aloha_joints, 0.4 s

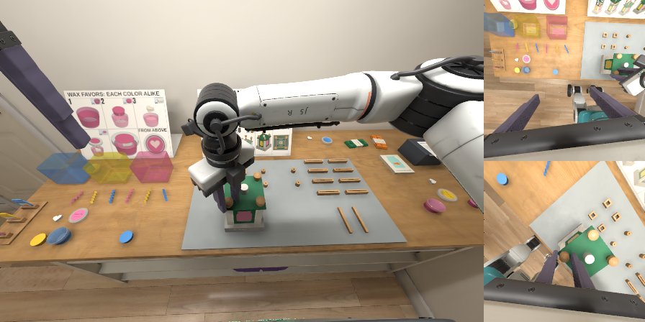R joints 99 10 -94 102 -82 86 -131, 370 23 168, 0 0 -100, 67 -75 0, 34. L joints 155 57 -118 108 -50 108 -121, 331 291 403, 0 0 -100, 18 -98 0, 128. Torso joints 373. Base. Camera 151 -3 544, 70 -3 -72, -4 -100 0
[2.712, 1.001, -2.059, 1.893, -0.865, 1.880, -2.104, 1.00, 1.728, 0.176, -1.637, 1.775, -1.429, 1.507, -2.282, 0.26, 0.373, 0.000, 0.000, 0.000]

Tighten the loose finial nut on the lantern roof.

[2.712, 1.001, -2.059, 1.893, -0.865, 1.880, -2.105, 1.00, 1.722, 0.179, -1.631, 1.778, -1.434, 1.512, -2.408, 0.26, 0.373, 0.000, 0.000, 0.000]
